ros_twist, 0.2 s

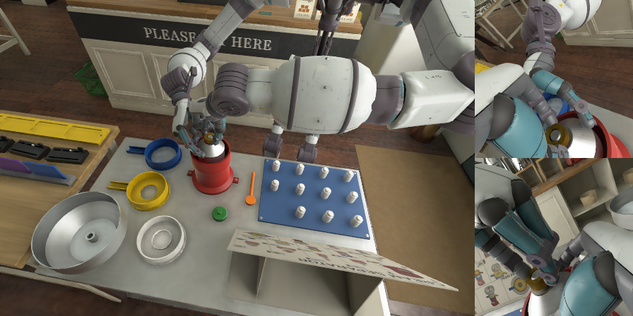R 574 -235 171, 12 86 -50, 99 -13 1, 49, tips 25 11 153, 24 106 155, 9 55 79. L 578 -226 215, 1 0 -100, 36 93 0, 16, tips 22 -32 153, 23 -82 154, 9 -54 84. Camera 1017 26 712, -60 -22 -77, -37 93 3

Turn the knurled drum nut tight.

right_twist: {linear: {x: 0.000, y: 0.000, z: 0.000}, angular: {x: 0.00, y: 0.00, z: 0.00}}
right_gripper: {position: 0.034}
right_thumb: {thumb_x: 0.000, thumb_y: -0.014, thumb_z: 0.004}
right_index: {index_x: 0.000, index_y: 0.009, index_z: 0.000}
right_middle: {middle_x: 0.000, middle_y: 0.000, middle_z: 0.000}
left_twist: {linear: {x: -0.002, y: -0.001, z: 0.001}, angular: {x: -0.01, y: 0.01, z: -1.57}}
left_gripper: {position: 0.001}
left_thumb: {thumb_x: 0.000, thumb_y: 0.000, thumb_z: 0.000}
left_index: {index_x: 0.000, index_y: 0.000, index_z: 0.000}
left_middle: {middle_x: 0.000, middle_y: 0.001, middle_z: -0.014}
